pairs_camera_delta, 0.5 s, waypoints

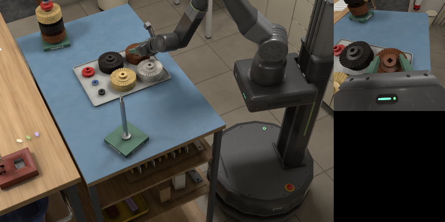R -133 -283 2103, -59 -2 81, 68 -56 48, 56. Base. Camera 1428, -2 -67 -74

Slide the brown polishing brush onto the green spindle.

position x=+0 y=-3 z=-2 rotation rx=+0.0 ry=+0.1 rz=-0.1 grip=-31 | base forward=+0 left=+0 turn_left=+0.0
